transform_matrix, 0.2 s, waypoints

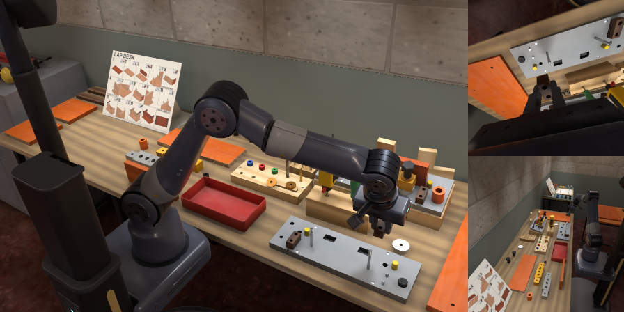R 291 -531 179, 35 2 -94, -3 100 1, 21. Base. Camera -488 -740 899, 65 53 -55, 58 -81 -9
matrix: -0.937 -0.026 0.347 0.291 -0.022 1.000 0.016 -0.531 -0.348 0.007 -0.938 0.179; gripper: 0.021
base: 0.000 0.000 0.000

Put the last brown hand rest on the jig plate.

matrix: -0.937 -0.021 0.348 0.275 -0.020 1.000 0.008 -0.561 -0.348 0.001 -0.938 0.084; gripper: 0.011
